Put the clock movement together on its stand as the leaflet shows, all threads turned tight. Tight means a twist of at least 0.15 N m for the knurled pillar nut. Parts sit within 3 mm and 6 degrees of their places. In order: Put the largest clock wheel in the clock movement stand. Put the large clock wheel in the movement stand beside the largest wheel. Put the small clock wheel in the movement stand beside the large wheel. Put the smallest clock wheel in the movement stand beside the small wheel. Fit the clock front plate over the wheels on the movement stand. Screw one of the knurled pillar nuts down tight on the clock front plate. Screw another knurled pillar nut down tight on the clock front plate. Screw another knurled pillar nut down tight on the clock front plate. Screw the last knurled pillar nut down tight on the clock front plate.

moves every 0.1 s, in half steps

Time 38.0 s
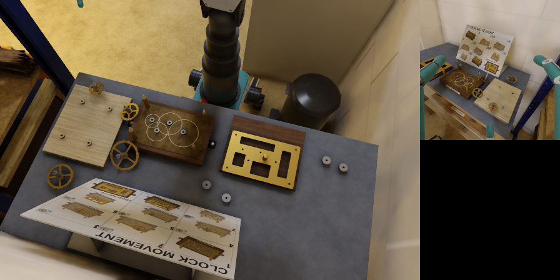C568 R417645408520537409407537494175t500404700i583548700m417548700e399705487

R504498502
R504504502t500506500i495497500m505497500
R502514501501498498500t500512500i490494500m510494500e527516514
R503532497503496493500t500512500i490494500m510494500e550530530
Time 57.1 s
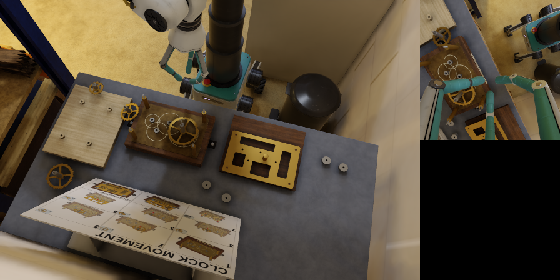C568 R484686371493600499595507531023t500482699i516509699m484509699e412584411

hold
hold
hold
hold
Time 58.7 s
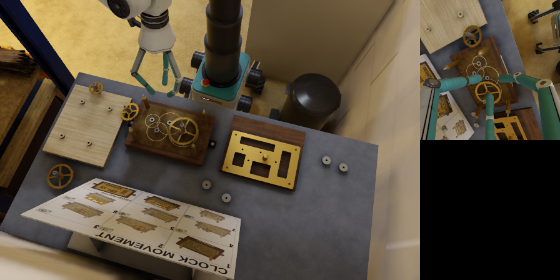C568 R466687361496596472592515535037t500475699i522513699m478512699e398582422

R432504465432478512500
R433504463435478520500e451522555
R429504457438478528500e461532546
R420504449448476536500e475524533
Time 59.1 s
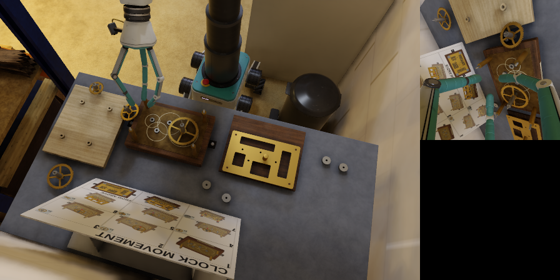C568 R453687352494577437585537537037t500475699i522513699m478512699e389585431

R409504438460474544500e481514524
R400500429479474550500e495488507
R394502427496476550500e507466490
R396496423517476546500e514446482
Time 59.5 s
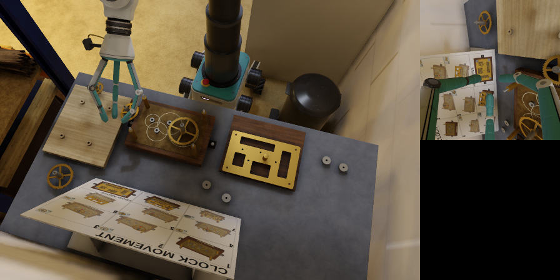C568 R439687341487563424569561539037t500475699i522513699m478512699e388585433

R397494426535478541500e517444481
R406490430547480528500e516456483
R416492436553480518500e516474483
R424490438553482507500e521490476
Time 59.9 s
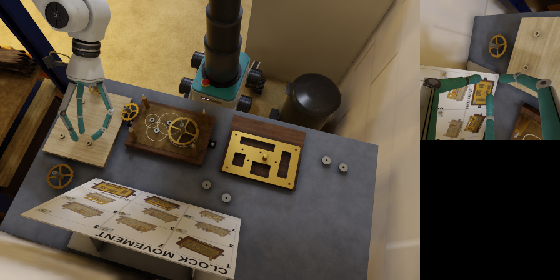C568 R421688330481574435548565560037t500475699i522513699m478512699e391577430

R427488436553482503500
R430492435549482497500
R431504438544484495500
R430518444538486492500
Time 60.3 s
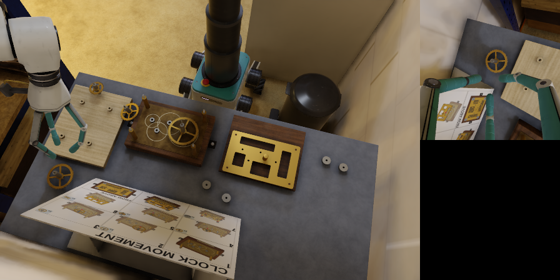C568 R406688319485591462539540583037t500475699i522513699m478512699e396581423

R441538455529490493500
R458556471518494494500
R478560486
R491548496
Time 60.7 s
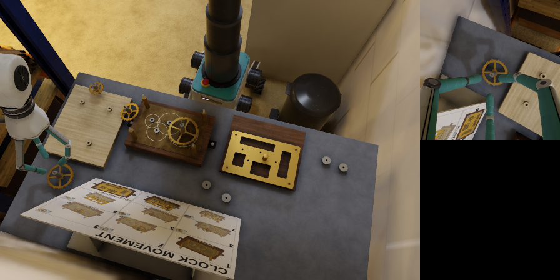C568 R398698313491596475536526589037t500475699i522513699m478512699e406596416

R497526501
hold
hold
hold
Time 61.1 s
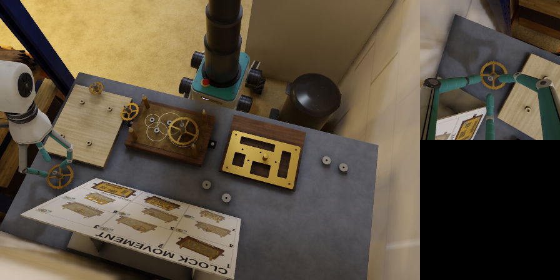C568 R397701313491596475536527589037t500475699i522513699m478512699e407599415

R504500502
R501506503
R499516502
R498528499
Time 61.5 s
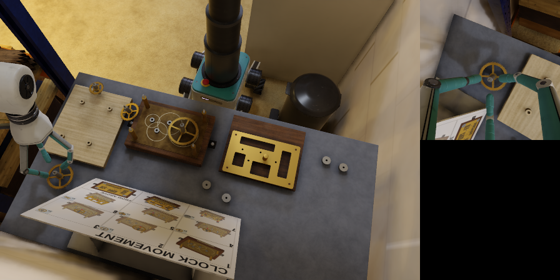C568 R397703313490596474536527589037t500475699i522513699m478512699e408600415

R497536497
R498538495
R500532496
R502522496
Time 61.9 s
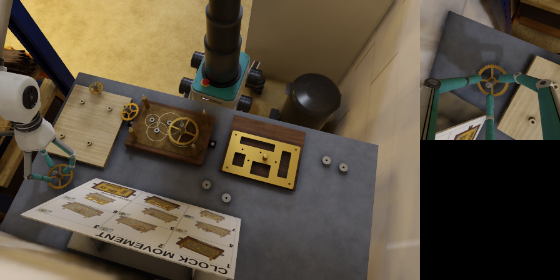C568 R396709312491596475536527589037t500475699i522513699m478512699e413606414

R503512499
hold
hold
hold
Rt500502500i499499500m502499500
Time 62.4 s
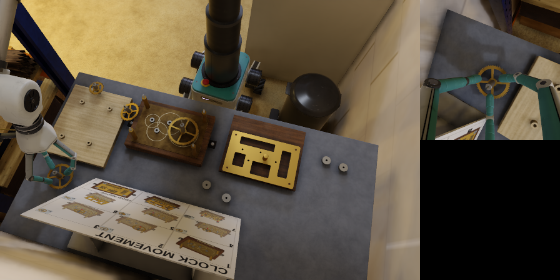C568 R396711311490596474536527589037t500475699i522513699m478512699e415608413

Rt500508500i494496500m507496500
R503496503t500511500i491494500m510495500
Rt500511500i491495500m510495500
Rt500500501i499500500m501500500
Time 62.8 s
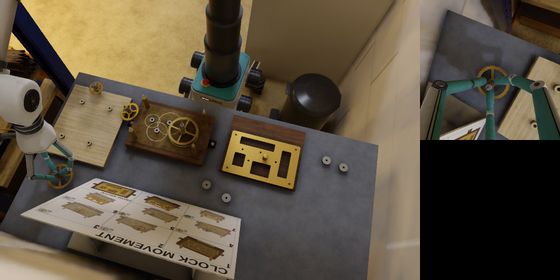C568 R396711311490596474536527589014t500487699i513507699m488507699e415608413

Rt500504499i494497498m506496498
Rt500502500i499499500m501499500
Rt500505500i497498501m503498501
Rt500499500i502501501m498501501
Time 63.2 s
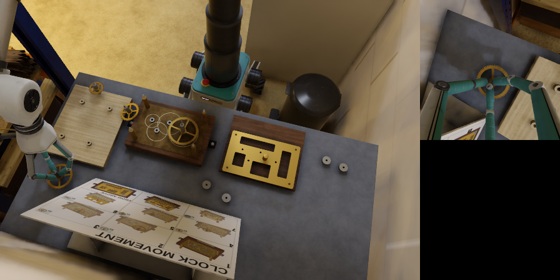C568 R396711311490596474536527589011t500489700i511507699m490506700e415608413

Rt500503498i496498498m504497498
Rt500505498i493496497m507496497
Rt500507498i491495497m509495497
hold
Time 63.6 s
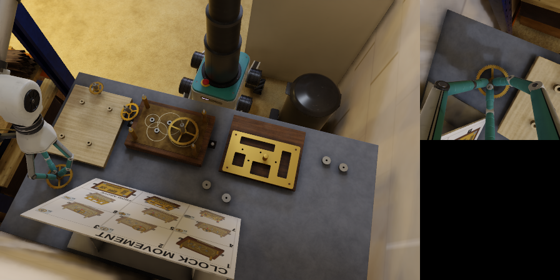C568 R396712311490596474536527589008t500490698i510506698m491505699e415608413

hold
hold
hold
hold
R505494504
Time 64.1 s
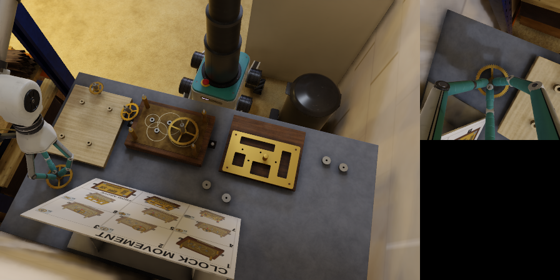C568 R396712311490596474536527589008t500490698i510506699m491505699e415608413

hold
hold
hold
R505478504
R505458504
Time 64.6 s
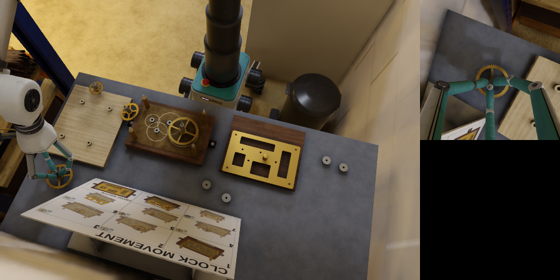C568 R396711311490596474536527589008t500490698i510506699m491505699e414608413

R503422503
R504394506
R511372509
R526372515
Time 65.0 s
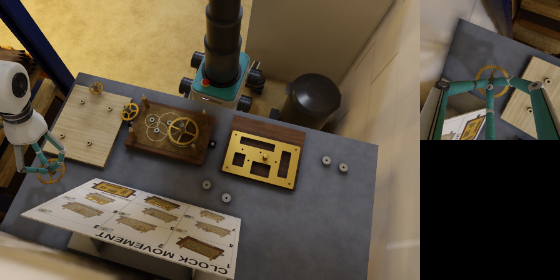C568 R396699311490596474536528589008t500490698i510506699m491505699e407596415

R557396531504498500500
R588428544507498499500
R613460557510500496500
R622480560511500494500
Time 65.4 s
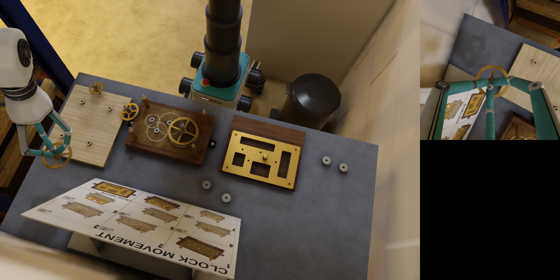C568 R408682317491597476536525590008t500490698i510506699m491505699e401583419

R624492561514500493500e509464495
R624496561516500494500e515472489
R625496559518500494500
R627496560518500494500
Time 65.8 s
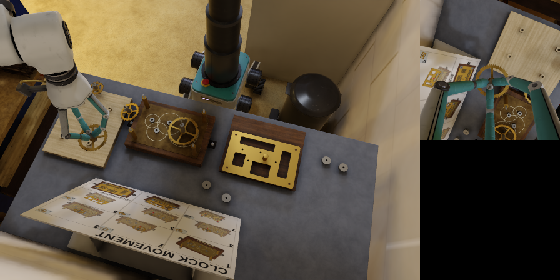C568 R429681328494599484537517592008t500490698i510506699m491505699e403577417

R622496560518500494500
R622496560516500494500
R622500560516500494500
R625504559514500493500
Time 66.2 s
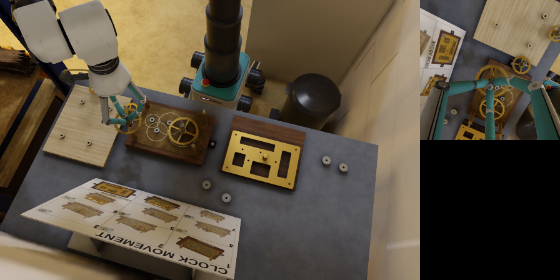C568 R450681339497600494537507593008t500490698i510506699m491505699e408575414

R618520559511500494500
R609538555508500497500
R576558541505500498500e534530475
R546570524
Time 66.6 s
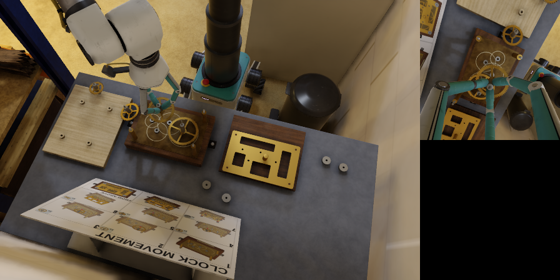C568 R468687349499600499537501593008t500490698i510506699m491505699e414577410

R518560510
R505542504
R501520503
hold
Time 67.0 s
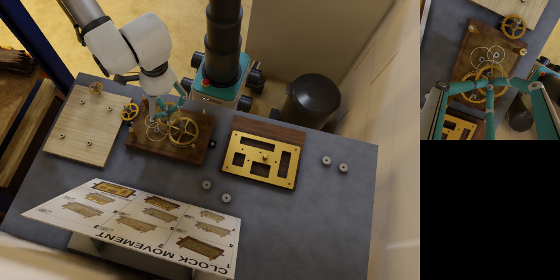C568 R470696350500600500537500593008t500490698i510506699m491505699e416582408

R504500502
Rt500505499i492497497m509497497
hold
hold
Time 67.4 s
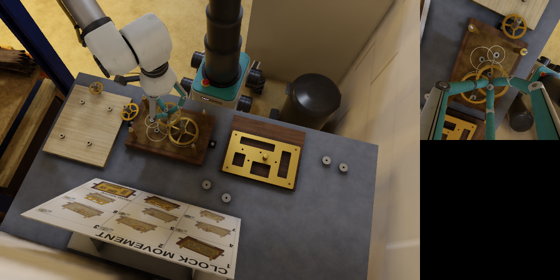C568 R470696350500600500537500593008t500491699i510506699m491506699e416582408

hold
R502498501
R503500499
hold
hold
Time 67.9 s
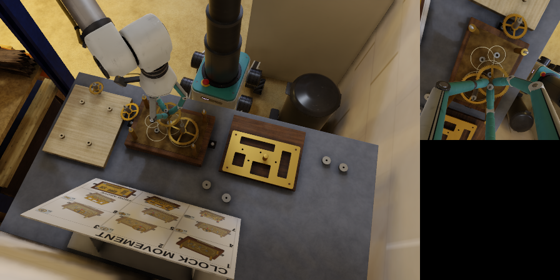C568 R470696350500600500537500593008t500491699i510506699m491506699e416582408

hold
R503500503491500505500
R505504504485500511500
R508508506477500514500
R508512506476500516500
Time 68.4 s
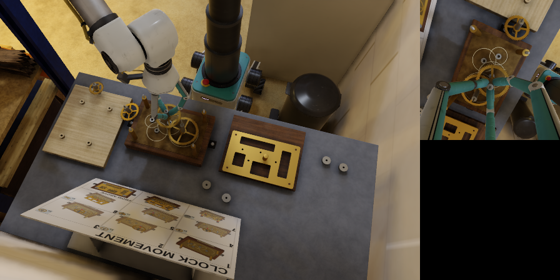C568 R470697350496600493537509593008t500491699i510506699m491506699e418580408

R507516505482500512500
R503520503
R504518502i491496497m508495497
R502518501
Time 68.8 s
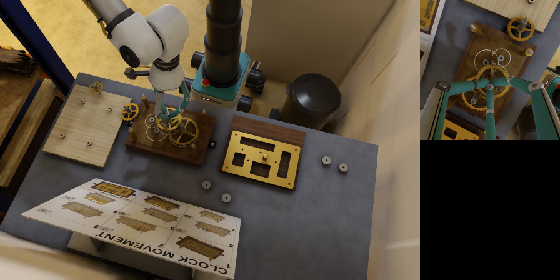C568 R471700349491598485536518592008t500491699i510506699m491506699e420578406

R502512501
hold
hold
hold
R504500502t500503499i494497498m507497498
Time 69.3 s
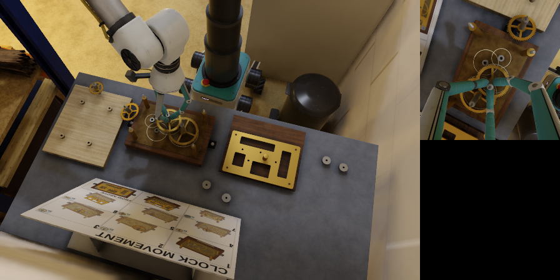C568 R471703349491598485536518591008t500491699i510506699m491505699e420580406

Rt500501499i498499499m502499499
Rt500499500i501500500m499500500
Rt500499500i501501500m499501500
Rt500498500i501501500m498501500
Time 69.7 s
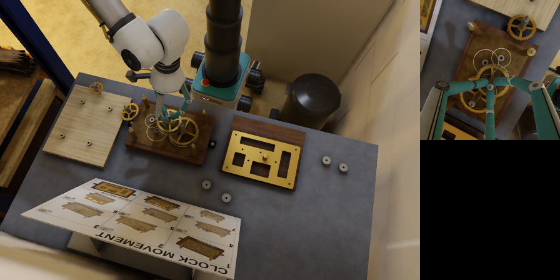C568 R471703349491598485536518591011t500490699i511507699m490506699e420580406

Rt500497500i502501500m498501500
Rt500494500i504502500m495502500
Ri505502500m496502500
Rt500496500i503501500m497502500
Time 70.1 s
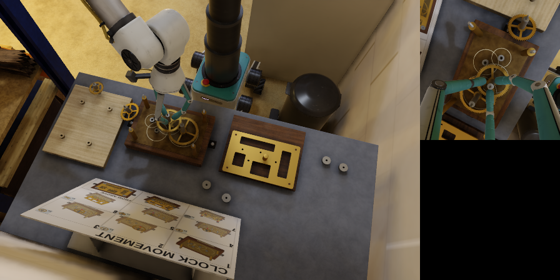C568 R471703349491598485536518591020t500484699i515509699m486508699e421580406

hold
R501496503t500499500m499501500
R501486503t500499500
R502474501t500499500
R502452501t500499500
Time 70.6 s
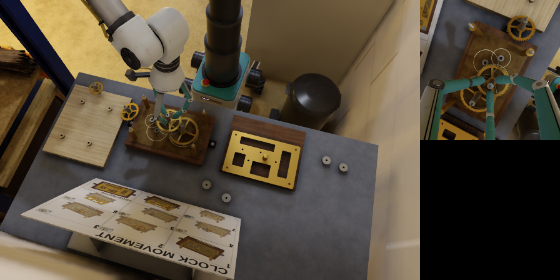C568 R471702350491598485536518592024t500482699i516509699m484509699e420579406

R504434502t500500501
R504428502e489456511
R504434502e492460509
R502450501
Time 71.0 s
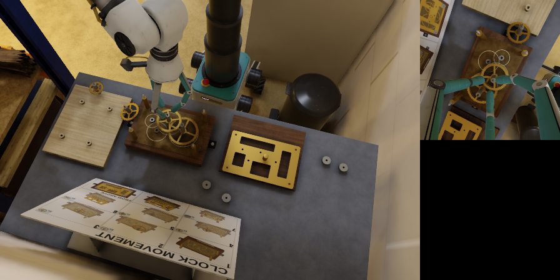C568 R471691349491598484536518591024t500482700i516509699m484509699e418572408

R504468502
R502482501
hold
R502496501
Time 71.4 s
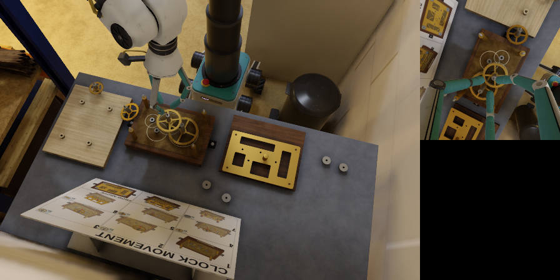C568 R471687349491598485536518592024t500482700i516509699m484509699e418569409

hold
hold
B500500496
B500497484
B500493467
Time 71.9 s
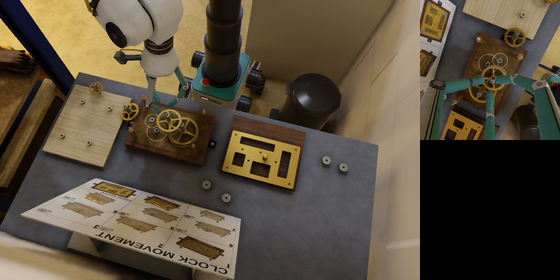C568 R468687350490598485538518591024t500482700i516509699m484509699e416569410

B499489451
B499486439
B498485432
B498485429
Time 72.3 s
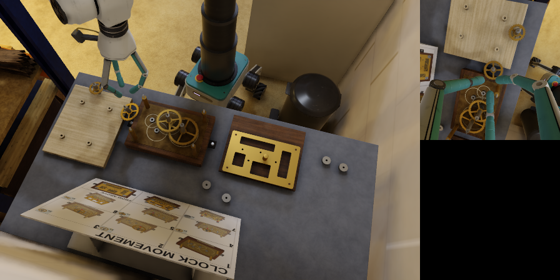C568 R439687364488598487554518582024t500482700i516509699m484509699e401569430

B498486432
B499488440
B499490452
B499493467
